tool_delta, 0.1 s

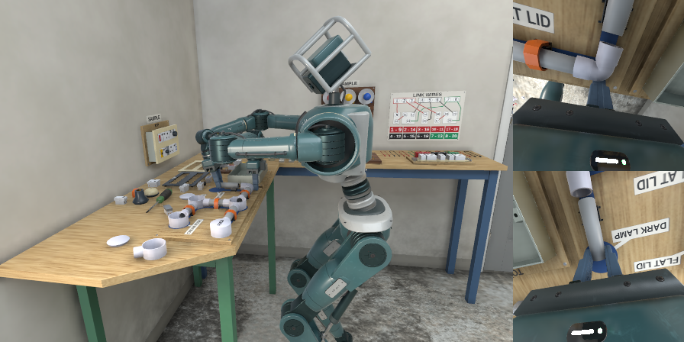R -172 388 1235, 23 97 -5, -19 0 -98, 23. L -18 399 1205, 0 100 0, 20 0 98, 0. Base. Camera 1277, -1 26 96, 100 4 0

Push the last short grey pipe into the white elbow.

R500500502500499500477 L501499500500500499501 B500500500
